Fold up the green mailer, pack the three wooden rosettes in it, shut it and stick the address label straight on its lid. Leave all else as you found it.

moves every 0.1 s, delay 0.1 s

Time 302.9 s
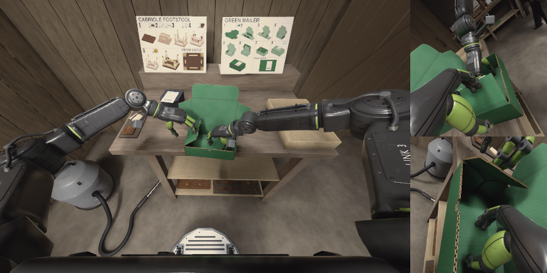C548 R514632351500600500415500553056t515512624i524582625m506582625r490540566l479539560e591546306 L477609352528596500404528499063t515491625i524413625m506415625r490460566l478461559e397572295 E500549

hold
Rm500500501 Li500498500
Rt504502501m500500501 L501501499500501499500t500497500i500503501m500503500
L503507502499503493500t500492500i499505501m500504500
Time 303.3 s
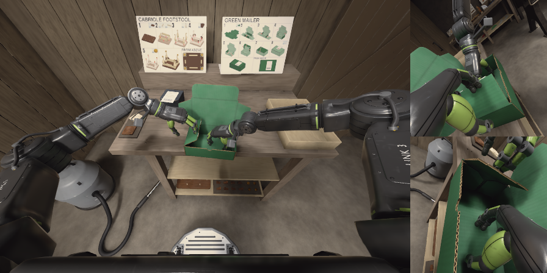C548 R514632351500600500415500553056t515512624i524582625m506582625r490540566l479539560e591546306 L478609352528596500404528500063t515491625i524412625m506415625r490460566l478461559e397572295 E500549

L506513505499504487500t501480498i499512500m500509499r500500497l501499498
Rm500499500 L506516507499504484500t502469494i499518498m500515497
Rm500499500 L506516506499504485500t501478495r500500497l501499497
Rt504501501 L506515505500503494500t499515501i501496500m500495501r500500502l500500502
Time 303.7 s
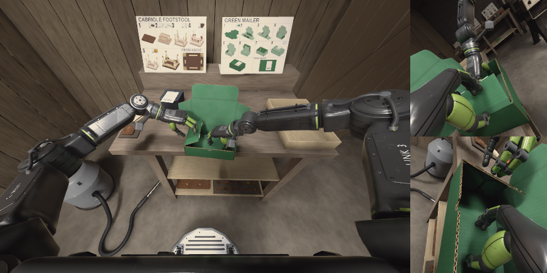C548 R514632351500600500415500553056t515512624i524583625m506582625r490540566l479539560e591546306 L480613354546588497412547505024t517467621i523427624m506428623r490460563l479460557e402581295 E500549

L508513502501502504500t497525504i501489502r500500502l500501503
Ri500499500m500501500 L511514501501502512500t495530505i501491501m500491502r500500502
L508519501501500516500t494517505i500505500m500504501r500500501e505488509
L504519502502500516500t495506503i499506499m500504500l500500499
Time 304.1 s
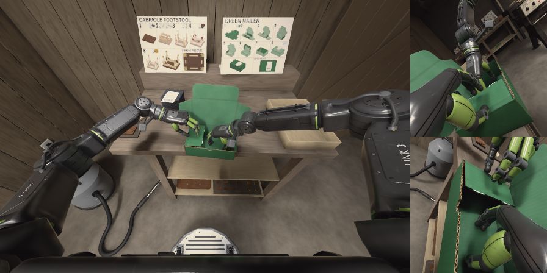C548 R514632352501600500415501553055t514513625i524582625m506582625r490540566l479539560e591546307 L483615356540591496409540508034t521469621i524420626m506420625r490460565l479461560e405577300 E500549

Rt505499500 L502521501501500514500t495502502i499505499m500505499r500499498l500500498
Rt506499500 L503521502501500512500t493515504i500502500m500502500r500500501l501500500
Rt506499500i500501500 L504521502501500512500t491521506r500500501l500500501
R502501502500500500500t507499500 L502500502500500500500t489527507i500500501l500500501
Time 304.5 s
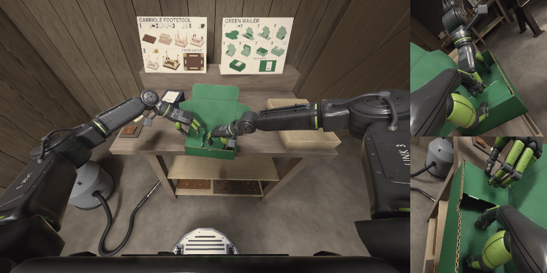C548 R514632352501600501415500553055t513512624i524581625m506582625r490540566l479539560e591546307 L482616357522598498403522509021t523462619i524426625m506426625r490460565l479461559e408572303 E500549

Lt486530506
Rt502499500 Lt487528502
Rt497500500 Lt487524500
R500501499t496500500 Lt487522500
